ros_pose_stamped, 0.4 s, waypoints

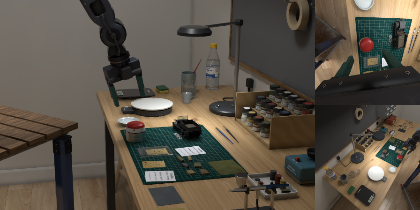R 409 421 904, 12 21 -97, 52 82 24, 82. Camera 1323 -828 1330, -52 81 -28, 84 54 0
pose: {position: {x: 0.4093, y: 0.4207, z: 0.9035}, orientation: {x: 0.275, y: 0.954, z: 0.119, w: 0.026}}
gripper: {position: 0.0824}

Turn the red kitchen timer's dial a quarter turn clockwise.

finished: true
